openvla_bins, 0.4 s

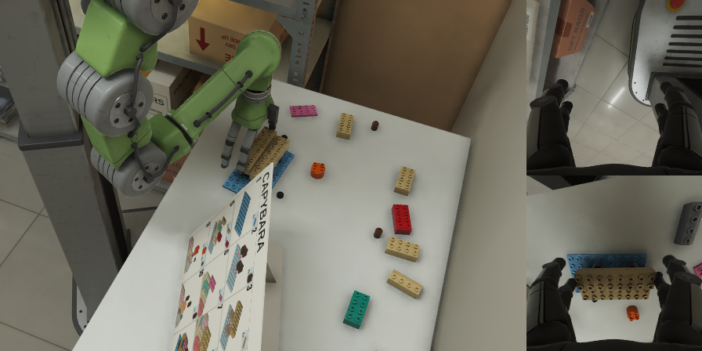R -28 -72 1261, -8 60 79, 47 -68 56, 126, tips 18 -77 145, 18 77 145, -18 70 147, -18 -68 148. L -393 -65 1705, -16 51 84, 17 86 -49, 126, tips 18 74 147, 18 -74 147, -18 -74 147, -18 74 147. Base. Camera 1815, 6 -61 -79

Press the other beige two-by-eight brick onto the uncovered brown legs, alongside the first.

128 132 133 128 128 128 255 128 128 128 128 128 128 128 128 128 128 128 128 128 128 128 128 128 128 255 128 128 128 128 128 128 128 128 128 128 128 128 128 128 128
